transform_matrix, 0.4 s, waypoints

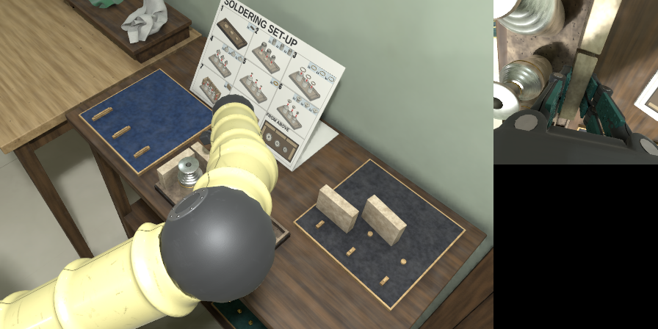R 695 -287 73, 0 0 -100, 98 -18 0, 24. Camera 199 -687 977, 49 36 -79, 60 -80 0
matrix: 0.178 0.984 0.004 0.695 0.984 -0.178 0.002 -0.287 0.003 0.004 -1.000 0.073; gripper: 0.024

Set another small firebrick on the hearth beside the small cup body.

matrix: 0.185 0.983 -0.002 0.694 0.983 -0.185 0.000 -0.287 0.000 -0.002 -1.000 0.071; gripper: 0.035
